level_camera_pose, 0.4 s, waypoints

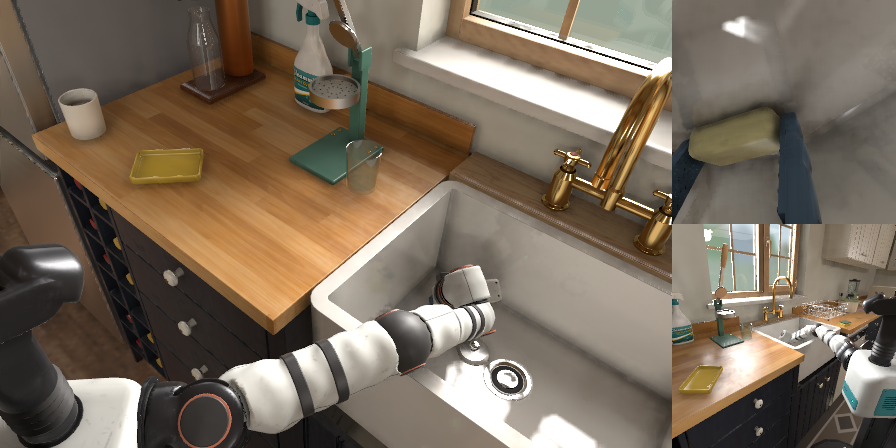R 234 899 744, -7 85 53, -99 0 -13, 71. Camera 1618, 1 67 74, 100 -2 0
R559725436493585553401500487071

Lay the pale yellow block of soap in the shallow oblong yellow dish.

R554694435507594534401511490059
